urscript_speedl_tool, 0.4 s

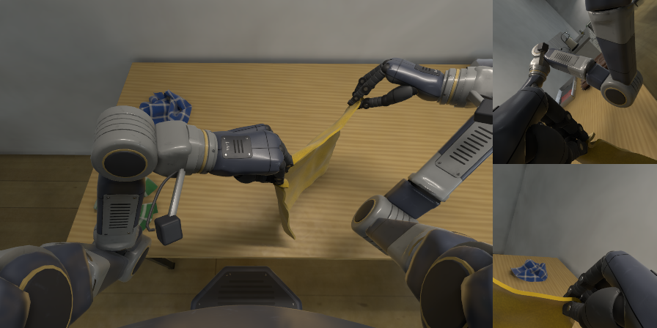R 230 372 360, -57 81 9, -60 -49 63, 0, tips 16 43 125, 21 53 126, 3 47 126, -12 47 122, -27 49 110. L 50 371 186, 41 89 17, -90 43 -6, 0, tips 15 -40 125, 22 -50 126, 5 -49 126, -13 -47 122, -28 -49 109. Base. Head 0 60. Camera 1479, 0 87 50, 100 0 0

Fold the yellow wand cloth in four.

speedl(in_tool([0.001, 0.001, 0.000, 0.00, 0.00, 0.00]), a=5) # right
rq_move(254) # right
set_thumb([0.000, 0.000, 0.000]) # right
set_index([0.000, 0.000, 0.000]) # right
set_middle([0.000, 0.000, 0.000]) # right
set_ring([0.000, 0.000, 0.000]) # right
set_little([0.000, 0.000, 0.000]) # right
speedl(in_tool([0.000, 0.000, 0.000, 0.00, 0.00, 0.00]), a=5) # left
rq_move(255) # left
set_thumb([0.000, 0.000, 0.000]) # left
set_index([0.000, 0.000, 0.000]) # left
set_middle([0.000, 0.000, 0.000]) # left
set_ring([0.000, 0.000, 0.000]) # left
set_little([0.000, 0.000, 0.000]) # left
set_base([0.000, 0.000, 0.000])
set_head([0.00, 0.00])
